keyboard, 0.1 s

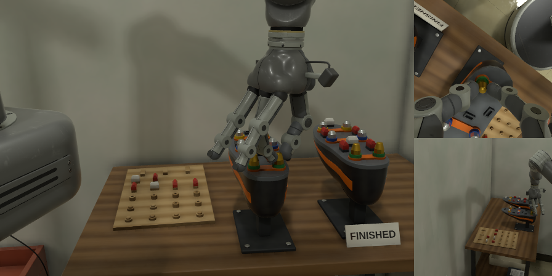R 118 242 690, -5 100 -4, -82 -6 -57, 10, tips 0 -18 176, 30 112 167, 0 15 178, -30 117 164. Base. Camera 427, -1 30 95, 100 3 0

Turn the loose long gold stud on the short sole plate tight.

> w1 e8 x10
